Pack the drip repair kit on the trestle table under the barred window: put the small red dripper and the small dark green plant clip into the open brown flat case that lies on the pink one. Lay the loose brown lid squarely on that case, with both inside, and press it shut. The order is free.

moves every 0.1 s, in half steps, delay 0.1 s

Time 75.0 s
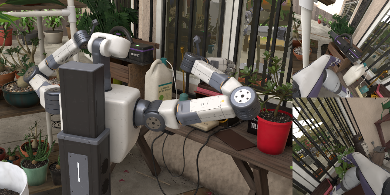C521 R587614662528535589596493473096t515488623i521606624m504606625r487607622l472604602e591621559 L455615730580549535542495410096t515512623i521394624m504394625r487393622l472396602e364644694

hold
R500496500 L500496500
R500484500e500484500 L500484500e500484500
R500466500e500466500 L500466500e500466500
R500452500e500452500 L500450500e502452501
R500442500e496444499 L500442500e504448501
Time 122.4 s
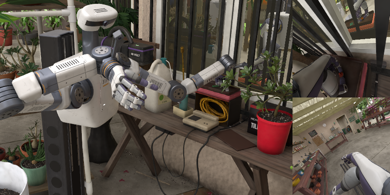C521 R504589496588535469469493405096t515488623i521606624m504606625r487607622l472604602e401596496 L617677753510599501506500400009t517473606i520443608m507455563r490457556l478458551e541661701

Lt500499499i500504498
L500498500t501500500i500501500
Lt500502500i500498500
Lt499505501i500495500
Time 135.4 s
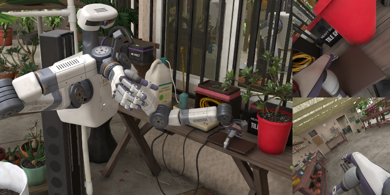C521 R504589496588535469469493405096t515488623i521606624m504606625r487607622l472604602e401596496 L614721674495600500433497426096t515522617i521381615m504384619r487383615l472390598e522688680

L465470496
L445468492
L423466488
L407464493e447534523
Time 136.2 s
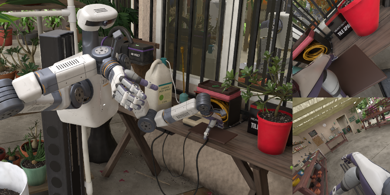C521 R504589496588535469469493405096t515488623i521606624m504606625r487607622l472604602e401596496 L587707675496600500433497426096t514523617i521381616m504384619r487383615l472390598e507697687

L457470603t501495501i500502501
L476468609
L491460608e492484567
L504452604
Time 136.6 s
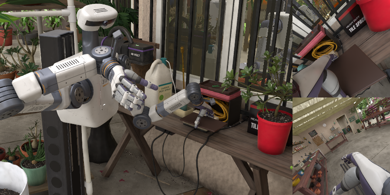C521 R504589496588535469469493405096t515488623i521606624m504606625r487607622l472604602e401596496 L579701695495600500433497426096t516521617i521381615m504384619r487383615l472390598e499698699

L514442599t497498501i500504502r500503502
L523434592
L530426584
L537422578i500503502r500505502
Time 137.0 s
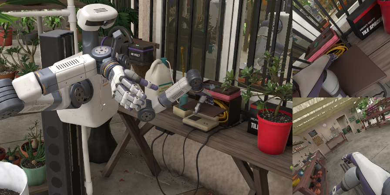C521 R504589496588535469469493405096t515488623i521606624m504606625r487607622l472604602e401596496 L582689714495600500433496426096t515522617i521381616m504384619r487382615l472390598e503692709

L542420571
L545416568
L546416564
L548416565
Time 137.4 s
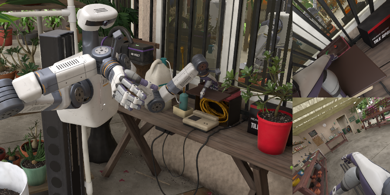C521 R504589496588535469469493405096t515488623i521606624m504606625r487607622l472604602e401596496 L590673729495600500433496426096t515522617i521381616m504384619r487383616l472390598e515681716

L551420568
L554428574e543424533
L553440580
L550468583
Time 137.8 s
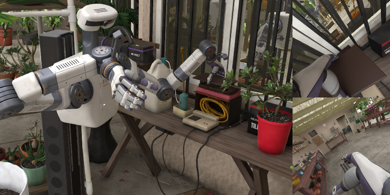C521 R504589496588535469469493405096t515488623i521606624m504606625r487607622l472604602e401596496 L601657743494600500433496426096t515522617i521381616m504384619r487383616l472390598e526666722

L544508583
L532540568
L520552544
L511548521
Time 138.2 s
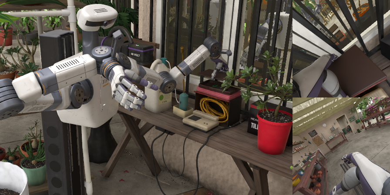C521 R504589496588535469469493405096t515488623i521606624m504606625r487607622l472604602e401596496 L608659758494600499433496426096t515522617i521381616m504384619r487383616l472390598e529658726

L505538508
L501526503
Lt500496501m501502501
hold
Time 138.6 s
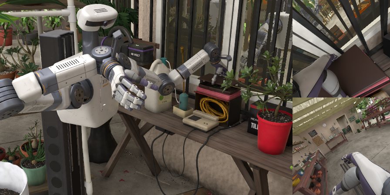C521 R504589496588535469469493405096t515488623i521606624m504606625r487607622l472604602e401596496 L609666760495600500433496426096t515522617i521381616m504384619r487383616l472390598e527661726

hold
L504508501502496501500
L507514505503494503500
L509518505503494503500t497497501i499503501r501505502
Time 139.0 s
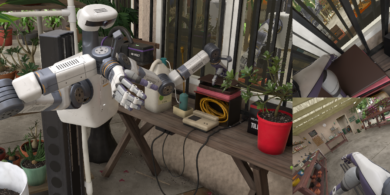C521 R504589496588535469469493405096t515488623i521606624m504606625r487607622l472604602e401596496 L610667760495600501434497425096t517521617i521380616m504384619r487383616l472390598e527661726

L506516502
L502516501
L500516500
L500516500
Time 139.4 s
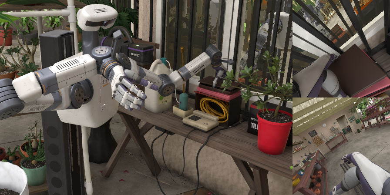C521 R504589496588535469469493405096t515488623i521606624m504606625r487607622l472604602e401596496 L611670761493600501435497424096t516521617i521381615m504384619r487383616l472390598e527661725

L500514500
L500512500
L500506500
hold
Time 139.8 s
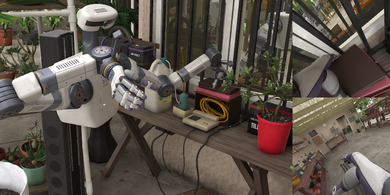C521 R504589496588535469469493405096t515488623i521606624m504606625r487607622l472604602e401596496 L611673761493600501435497424096t516522617i520381615m505383619r487383616l472390598e526663725

Li501503501m500504501
hold
Lt499499501i500501501m500502501r500502501
L500500500t501500500i499500500m500499500r499500500
Lt500502499i499497498m500497498r500498498l500498498
L500498500t500503498i500496497m500496497r500496497l500496497
L500490500
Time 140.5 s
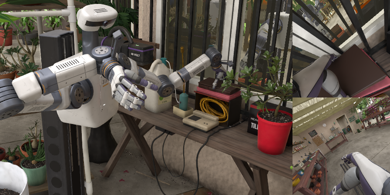C521 R504589496588535469469493405096t515488623i521606624m504606625r487607622l472604602e401596496 L611673761493600501435496424096t516523617i520380615m504382619r487382615l472389598e527662725

L500482500t498502499i500499500
L498474499501500496500t500502498i500502502m500499499r500498499l500495495
L498468499501500492500t500502498m500499499l500495495
L498472499501500492500
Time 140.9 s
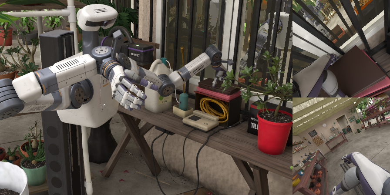C521 R504589496588535469469493405096t515488623i521606624m504606625r487607622l472604602e401596496 L610670761494600502435497424096t515526615i520377613m504379616r487379613l472385595e527662725

Ll499496497
L500496500i501500500
hold
Lt500503499
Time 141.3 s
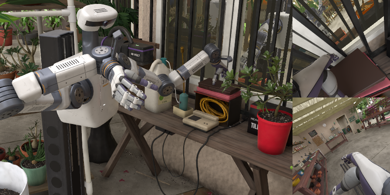C521 R504589496588535469469493405096t515488623i521606624m504606625r487607622l472604602e401596496 L610666761498600502435500424096t515525615i521379615m504378615r487378612l472382591e527661726

Lt501498502i500507505m500506504r501507505l500505504
L500496500t501488507i500513508m500512508r501513508l501510508
L500494500t500488507i500514508r500514508l501509508
L500494500i500513506m500512506r500513505l500510508
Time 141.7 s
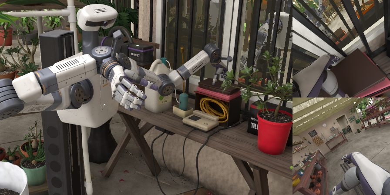C521 R504589496588535469469493405096t515488623i521606624m504606625r487607622l472604602e401596496 L610666761498600502435500424096t515521618i521387620m504386621r488386618l472388596e527661726

Lt500496503i500505503m500505503r500505502l500505504
L500502500t500497502i500503502m500504502r500503501l500506504
L500504500t500494503m499504501r500502500l500504502
L500506500i500501500m499501500l500503502
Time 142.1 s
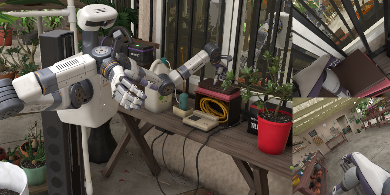C521 R504589496588535469469493405096t515488623i521606624m504606625r487607622l472604602e401596496 L610665761498600502435500424096t515514622i521395624m505394625r488394621l472396602e527661726

L500508500t500484504i500506502m500504501
L500512500t500497501i500501500m500501500
L500516500t500501500i500498499
L500522500
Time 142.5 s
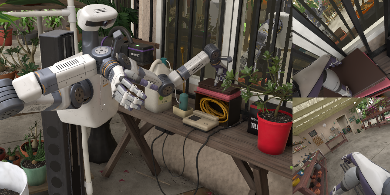C521 R504589496588535469469493405096t515488623i521606624m504606625r487607622l472604602e401596496 L610667761498600502435500424090t515504625i521401626m504397625r488397621l472398603e527662726

L500532500t500505499i500495499
L501540498i500494498
L503548499t500505499i500494498m500500501
L503548499
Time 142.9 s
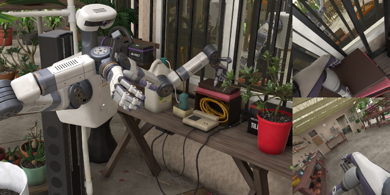C521 R503589496588535469469494405096t515488623i521606624m504606625r487607622l472604602e401596496 L610667761500600503436502424095t515507624i521398625m504397625r488397621l472398604e526663726

L503544499i500499500
L503530499t501505499i500501501
L503514499i500502501
L501498498m499500502
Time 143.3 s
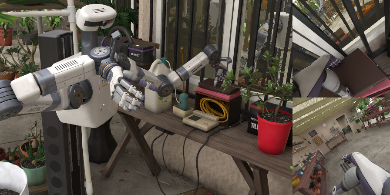C521 R503589496588535469469494405096t515488623i521606624m504606625r487607622l472604602e401596496 L610667761499600503436502424096t515508624i521396625m504397624r488397621l472398604e526663726

L501486498
L500484500t500501500
Lt499498501
Lm500500499
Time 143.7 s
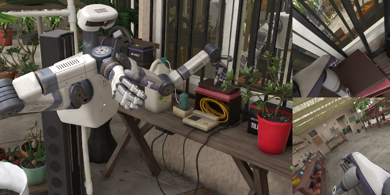C521 R504589496588535469469493405096t515488623i521606624m504606625r487607622l472604602e401596496 L610665761498600502435500424096t515512623i521397625m504397626r488397621l472398604e527661726

Lt500498501
hold
Lt500510495i500488493m500486494r500487495l500490493
L500500500499498502500t500516491i500482489m500485492r500486493l500485489
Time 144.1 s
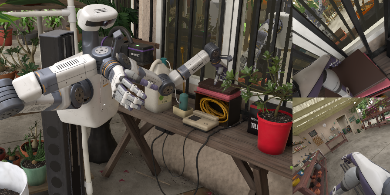C521 R504589496588535469469493405096t515488623i521606624m504606625r487607622l472604602e401596496 L610665761498600502435500424096t515510624i521397625m504397625r488396621l472398603e527661726

Lt504516491r500488494
Lt501511493i500491494m500491494r500491495
L500504500t503505497m500495497l500496497
L500506500t498502499
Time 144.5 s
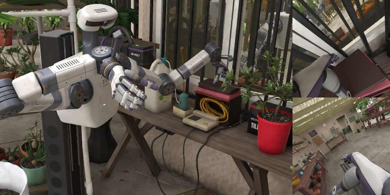C521 R504589496588535469469493405096t515488623i521606624m504606625r487607622l472604602e401596496 L610665761497600502436499423096t517527615i521380615m504381617r488380614l472383593e528660726

L500508500t498500499r500499499
L500512500
L500518500
L501522498
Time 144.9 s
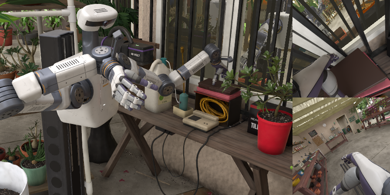C521 R504589496588535469469493405096t515488623i521606624m504606625r487607622l472604602e401596496 L610667761497600502436499423096t515527614i521379614m503379616r487378612l472383593e527661726

L500522500
L500520500
L500516500
hold
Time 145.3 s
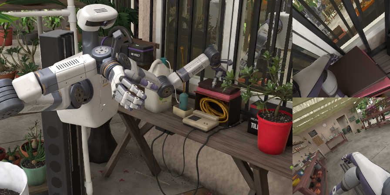C521 R504589496588535469469493405096t515488623i521606624m504606625r487607622l472604602e401596496 L610671761497600502436499423096t515527614i521379614m503379616r487378612l472383593e526663725

hold
hold
Lt500497502i500504503m501504503r500505504l500505504
Lt500495503
Li500504503m500504503r500505504
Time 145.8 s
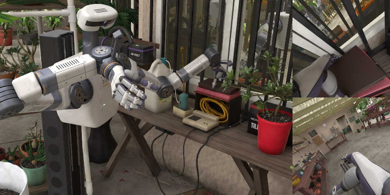C521 R504589496588535469469493405096t515488623i521606624m504606625r487607622l472604602e401596496 L610672760497600502436499423096t515526615i521380615m504380617r488380614l472387596e526664725

L500502500i500498499m500505503r500504502
Lt501499501i500501501m499500500r500502501l499499499
Lt500496502i500504502m500501500r500502501
Lt500495502
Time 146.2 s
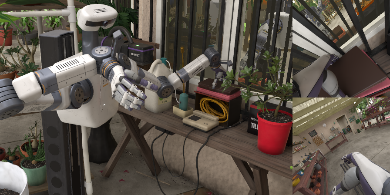C521 R504589496588535469469493405096t515488623i521606624m504606625r487607622l472604602e401596496 L610672761497600502436499423096t515524617i521381617m504383619r488383616l473392600e526664725

Lt500494502i500506503m500504502r500502501l499500500
Lt500494502i500506503r500503501
Lm500505502
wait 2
L500500500
L500496500
L500492500
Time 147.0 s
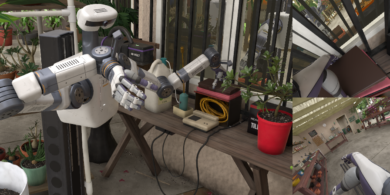C521 R504589496588535469469493405096t515488623i521606624m504606625r487607622l472604602e401596496 L610672760497600502436499423096t515521618i521382617m504383619r488383616l472394601e526664725

L502488501t498496502m501504501
L499486502
hold
L498494499
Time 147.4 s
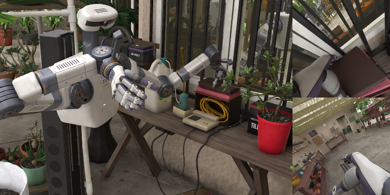C521 R504589496588535469469493405096t515488623i521606624m504606625r487607622l472604602e401596496 L610670761497600502436499423096t515523617i521383618m504384620r488384616l472394601e526663725

L500496500
hold
L500496500
L500500500t499493502m500502501
L500504500
L500510500
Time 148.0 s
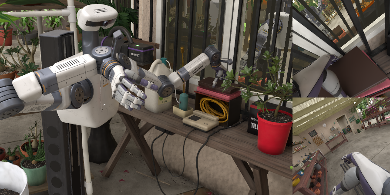C521 R504589496588535469469493405096t515488623i521606624m504606625r487607622l472604602e401596496 L610670761497600502436499423096t514523617i521384618m504384620r488384616l472394601e526663725

L498510499
L498506499
hold
L501502498499500502500
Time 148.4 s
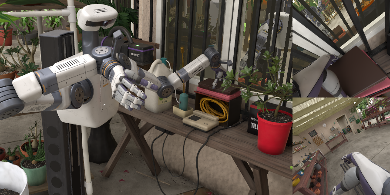C521 R504589496588535469469493405096t515488623i521606624m504606625r487607622l472604602e401596496 L610672761497600502436499423096t515522617i521383618m504383620r488384616l472394601e526664725

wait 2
L500502500t499497501i500505502
Lt500499500i500502500m500501500r500501500l500499500
Lt499501499i500499499m500499499r500499499
Lt505504498i500497498m500497498r500497498l500497498
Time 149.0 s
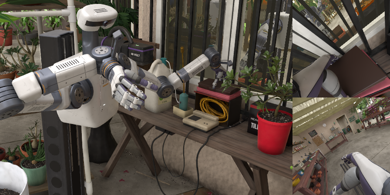C521 R504589496588535469469493405096t515488623i521606624m504606625r487607622l472604602e401596496 L610672761497600502436499423096t515522617i521382617m504383620r487383616l472394601e526664725

Lt502505497i500495497m500495497r500496497l500495497
Lt498504498m500496497r500496497
Lt497502498i500498499l501495495
Li500501500m500500499l500491492
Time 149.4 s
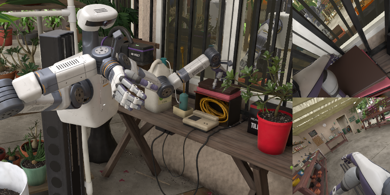C521 R504589496588535469469493405096t515488623i521606624m504606625r487607622l472604602e401596496 L610672760496600502436499423096t517527615i521378614m504378617r487379613l472390598e526664725

Ll499492493
L500498500
L500494500
L500484500
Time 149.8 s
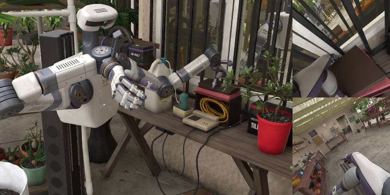C521 R504589496588535469469493405096t515488623i521606624m504606625r487607622l472604602e401596496 L610672760496600501436499423096t515526615i521379614m504378616r487378612l472383593e526664725

L498472499
L495454496501500498500
L493436489500500494500
L483424472503498486500
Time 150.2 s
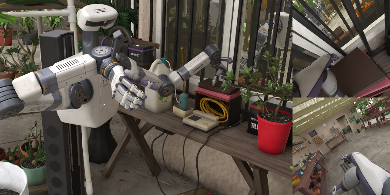C521 R504589496588535469469493405096t515488623i521606624m504606625r487607622l472604602e401596496 L610667760496600502436499423096t515526615i521379614m504378616r487378612l472383593e527662725

L471424453507498481500
L457436437510498474500e475534497
L452450429511498470500e469546492
L450464428511496472500e470548489
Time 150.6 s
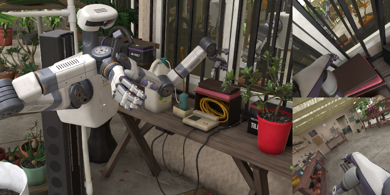C521 R504589496588535469469493405096t515488623i521606624m504606625r487607622l472604602e401596496 L605652752509599506438511423096t515526615i521379614m504378616r487378612l472383593e526663725

L456474436507496477500
L467484451504496484500
L476490467502496490500
L487496482
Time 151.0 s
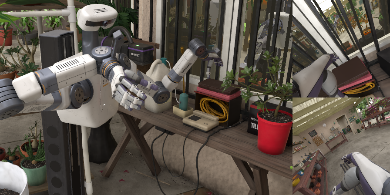C521 R504589496588535469469493405096t515488623i521606624m504606625r487607622l472604602e401596496 L597646740526596512443526422096t515526615i521379614m504378616r487378612l472383593e521672723

hold
hold
hold
hold
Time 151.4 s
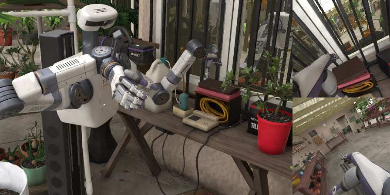C521 R504589496588535469469493405096t515488623i521606624m504606625r487607622l472604602e401596496 L596645738528595513444527421096t515526615i521379614m504378616r487378612l472383593e521673722

hold
hold
hold
hold
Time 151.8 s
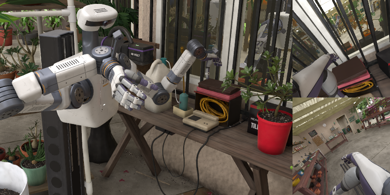C521 R504589496588535469469493405096t515488623i521606624m504606625r487607622l472604602e401596496 L596645738527595513444527422096t515526615i521379614m504378616r487378612l472383593e521673722

hold
hold
hold
hold
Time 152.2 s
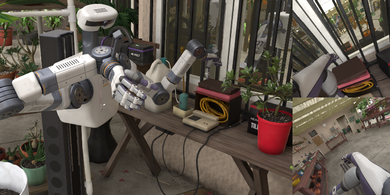C521 R504589496588535469469493405096t515488623i521606624m504606625r487607622l472604602e401596496 L596645738527595513444527422096t515526615i521379614m504378616r487378612l472383593e521673722

done
